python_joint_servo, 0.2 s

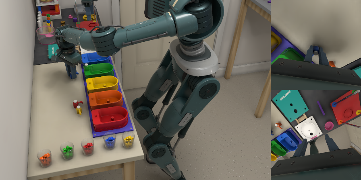R joints 101 80 -103 123 -90 87 -119, 355 -341 169, 0 0 -100, -30 -95 0, 60. L joints 77 -4 -102 60 84 -74 102, 485 -64 17, 0 0 -100, 59 -81 0, 19. Torso joints 409. Base. Camera 456 1056 801, -18 -76 -63, -97 23 0
right.servo_j([1.757, 1.397, -1.800, 2.154, -1.571, 1.517, -2.085])
right.gripper.move(0.060)
left.servo_j([1.339, -0.062, -1.775, 1.046, 1.461, -1.293, 1.776])
left.gripper.move(0.019)
torso.move(0.409)
base.move(0.000, 0.000, 0.000)

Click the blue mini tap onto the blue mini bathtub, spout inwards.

left.servo_j([1.353, -0.056, -1.766, 1.065, 1.466, -1.307, 1.782])
left.gripper.move(0.000)
